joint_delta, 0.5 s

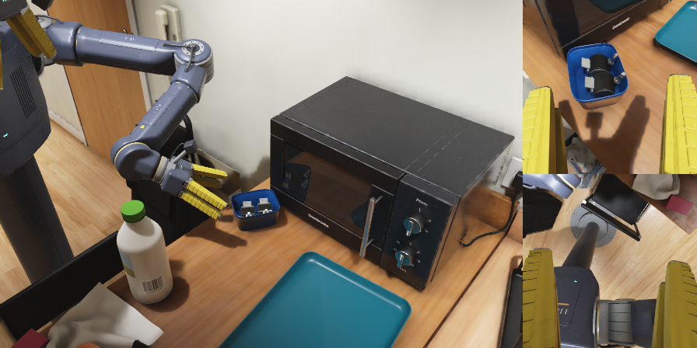R joints 129 42 -71 121 -93 139 -134, 311 -191 1398, 0 0 -100, -11 -99 0, 110. L joints 86 7 -108 111 73 -131 -7, 622 -31 1015, 85 15 -50, 24 -96 13, 110. Camera 861 -839 1738, -14 78 -62, 99 17 -1

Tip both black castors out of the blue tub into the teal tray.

R500500500500500500500500 L493458449449570385574501
